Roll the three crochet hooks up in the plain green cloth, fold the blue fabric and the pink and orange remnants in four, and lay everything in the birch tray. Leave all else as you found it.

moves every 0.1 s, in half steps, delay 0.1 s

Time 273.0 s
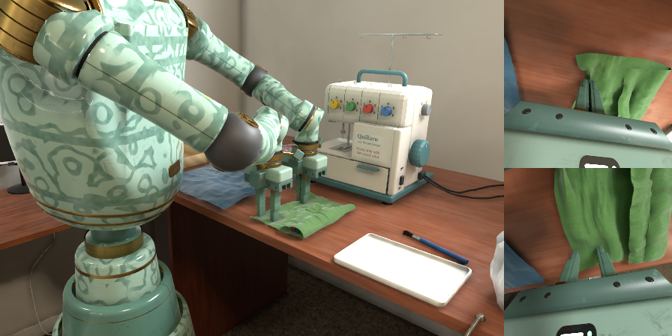C518 R511606478500600500571500430032e495542407 L537606501500600500571500430002e505535564

R500508500
hold
R500506500
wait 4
R499506498500500500496
hold
R502506499499500498496
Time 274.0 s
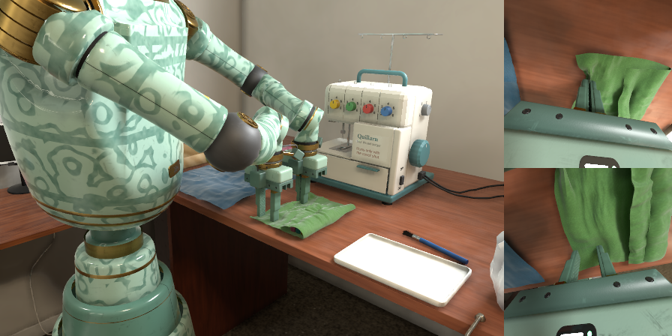C518 R511606478499600501571501430028e495542407 L537606501500600500571500430002e505535564

hold
R502506499499500498496
hold
R500506497498500501496
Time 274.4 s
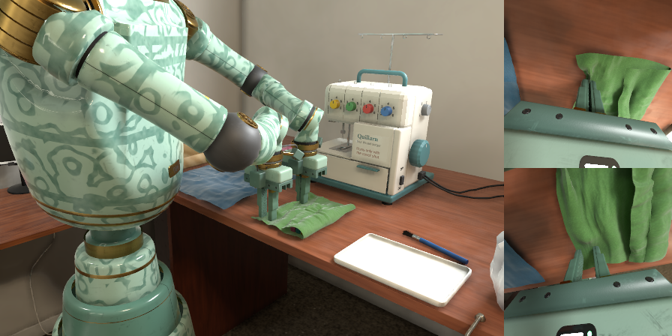C518 R511606479500600501571501430020e495542407 L537606501500600500571500430002e505535564

hold
R500506497499500498496
hold
R500506497499500498497
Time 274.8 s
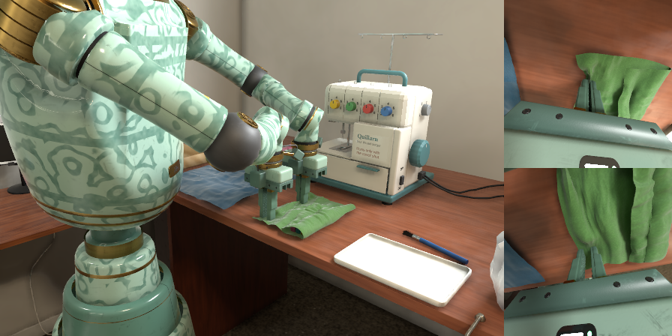C518 R511606479500600501571501430012e495542407 L537606501500600500571500430002e505535564

hold
R500506497498500501497
hold
hold
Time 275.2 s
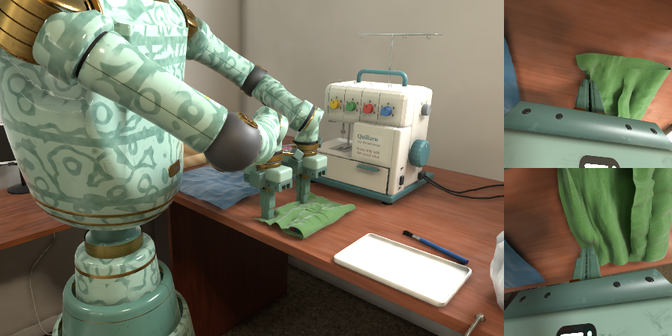C518 R511606478499600500571501430001e495542408 L537606501500600500571500430002e505535564

R502506499499500498497
hold
hold
hold
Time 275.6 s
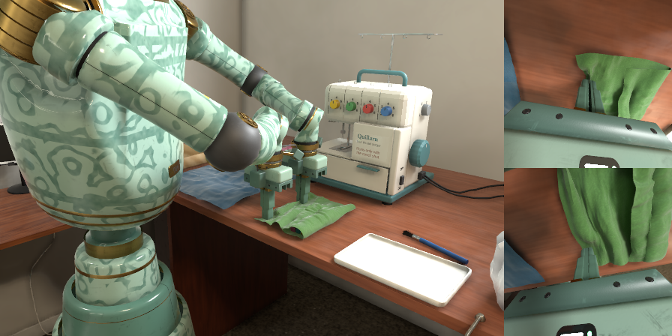C518 R511606478500600500572500430000e495542408 L537606501500600500571500430002e505535564

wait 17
R500498497
R500492497
R502488499
R500488500
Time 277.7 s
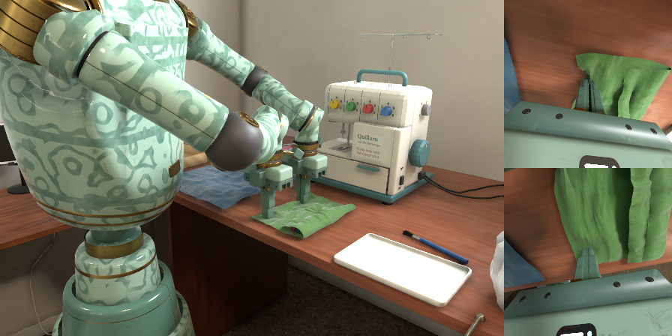C518 R511605478500600500572500430000e495541407 L537606501500600500571500430002e505535564

R500492500
R500496500500502500500
hold
hold
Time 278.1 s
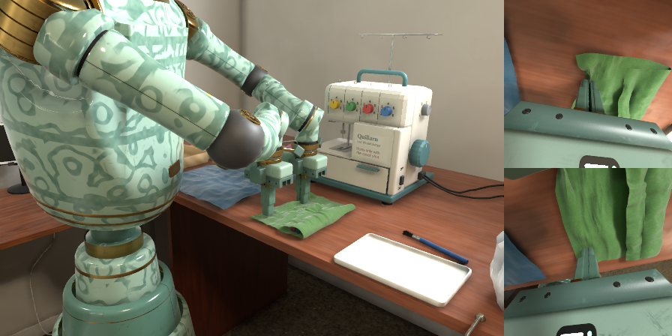C518 R511603478500600500571500429000e496541407 L537606501500600500571500430002e505535564

R500500500500500500534
R502500499
hold
hold
